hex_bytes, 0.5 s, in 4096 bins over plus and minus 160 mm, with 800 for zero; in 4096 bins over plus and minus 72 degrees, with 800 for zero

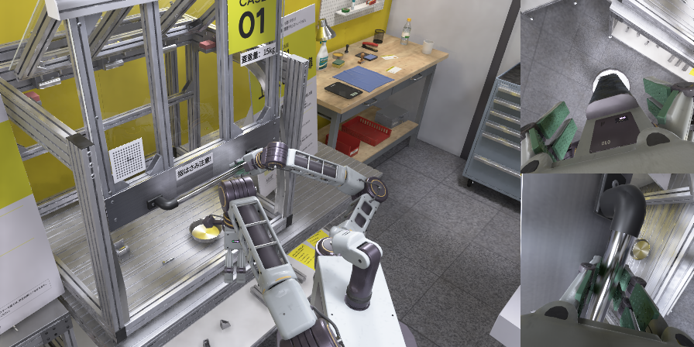R -27 1047 1531, -56 63 54, 46 78 -43, 29. L -19 930 919, 0 100 0, -2 0 100, 112. Camera 1555, 3 57 82, 100 -5 0

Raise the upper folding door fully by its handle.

8082936378917FF7F8FEF7FB803805800800800000
